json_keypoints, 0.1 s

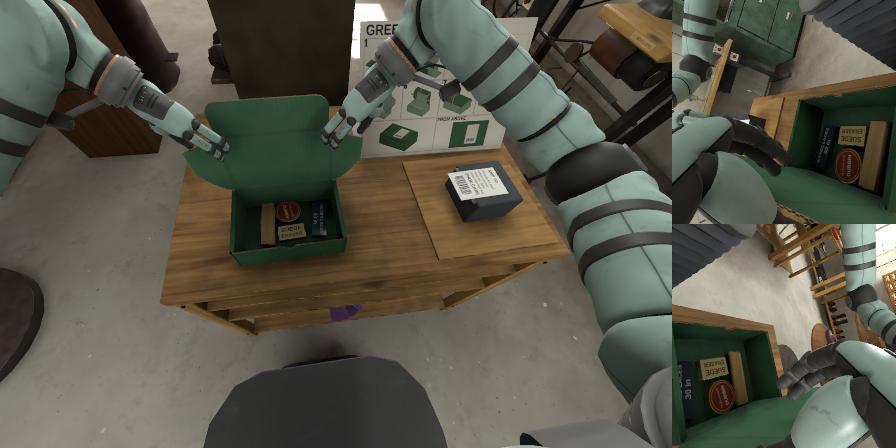R 548 -89 219, 22 19 -96, -53 84 5, 54, tips 12 6 104, 18 72 105, 3 72 105. L 553 156 208, 23 -18 -96, 48 87 -4, 54, tips 12 -6 104, 18 -72 105, 4 -73 105. Base. Head -8 46. Camera 204 -12 536, 48 -10 -87, -13 -99 4
{"right": {"points": [521.6, -112.6, 334.2, 567.6, -120.3, 217.7, 528.4, -58.3, 221.2], "thumb": [12.5, 6.3, 104.4], "index": [17.7, 72.4, 105.3], "middle": [3.0, 72.3, 105.2]}, "left": {"points": [525.5, 177.3, 323.0, 571.3, 188.4, 206.6, 535.6, 123.9, 209.8], "thumb": [12.3, -6.1, 104.4], "index": [18.0, -72.5, 105.0], "middle": [3.5, -72.6, 105.2]}, "base": [0.0, 0.0, 0.000], "head": [-0.139, 0.802]}

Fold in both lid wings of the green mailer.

{"right": {"points": [536.1, -103.2, 311.7, 583.1, -111.5, 195.5, 543.3, -49.1, 198.6], "thumb": [12.6, 5.9, 104.4], "middle": [3.0, 72.0, 105.2]}, "left": {"points": [530.5, 177.6, 305.8, 576.9, 189.1, 189.6, 541.1, 124.1, 192.7], "index": [17.9, -72.3, 105.0], "middle": [3.6, -72.4, 105.2]}, "base": [0.1, 0.0, 0.000], "head": [-0.136, 0.801]}
